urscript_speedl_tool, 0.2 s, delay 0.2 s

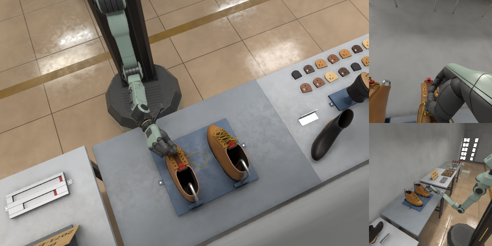R -53 1098 330, 76 32 -57, -16 -76 -64, 0, tips 22 48 128, 25 63 130, 8 54 76, -13 51 67. Camera 1236, -2 92 39, 100 2 0

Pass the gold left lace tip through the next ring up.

speedl(in_tool([-0.007, 0.001, 0.002, 0.00, 0.00, 0.00]), a=5)
rq_move(254)
set_thumb([0.000, 0.000, 0.000])
set_index([0.000, 0.000, 0.000])
set_middle([0.000, 0.000, 0.000])
set_ring([0.000, 0.000, 0.000])
